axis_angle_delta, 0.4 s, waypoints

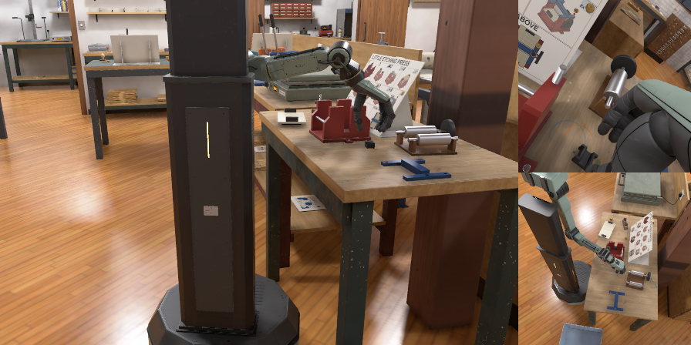R 27 -502 955, 0 2 -100, 19 -98 -2, 44, tips 19 25 149, 27 87 150, 5 88 150, -16 89 146. Base. Camera -1507 -285 1300, 94 9 -32, 10 -100 0

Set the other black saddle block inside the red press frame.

position: -0.1 -0.1 -2.4; rotation: -0.20 0.03 -0.98 4.4; gripper: 4.3; thumb: 0.0 0.0 0.0; ring: 0.0 -0.1 0.0
base: 0.0 0.0 0.0
